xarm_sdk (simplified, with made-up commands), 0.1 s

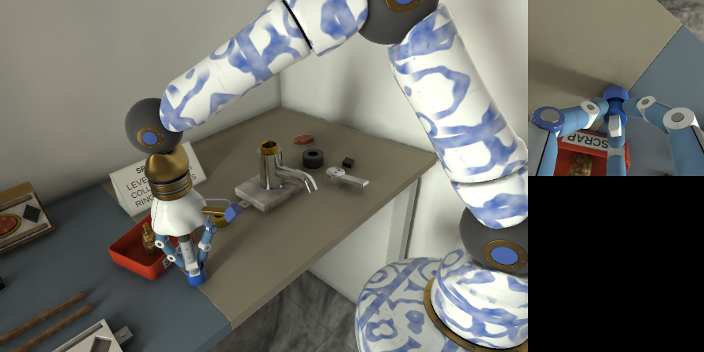R 414 301 48, 0 0 -100, -9 100 0, 19, tips 0 -17 147, 14 8 146, -16 10 147. Base. Camera -7 458 473, 67 -52 -53, -66 -75 -9
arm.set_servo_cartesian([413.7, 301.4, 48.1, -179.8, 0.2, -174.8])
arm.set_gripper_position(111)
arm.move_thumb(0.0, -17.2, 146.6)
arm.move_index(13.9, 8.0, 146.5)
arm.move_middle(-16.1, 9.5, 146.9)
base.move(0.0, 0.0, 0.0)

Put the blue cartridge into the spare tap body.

arm.set_servo_cartesian([413.8, 301.6, 48.8, -179.8, 0.2, -174.8])
arm.set_gripper_position(22)
arm.move_thumb(0.0, -8.6, 143.2)
arm.move_index(5.4, 3.2, 141.4)
arm.move_middle(-5.0, 3.7, 141.4)
base.move(-0.2, -0.1, 0.0)
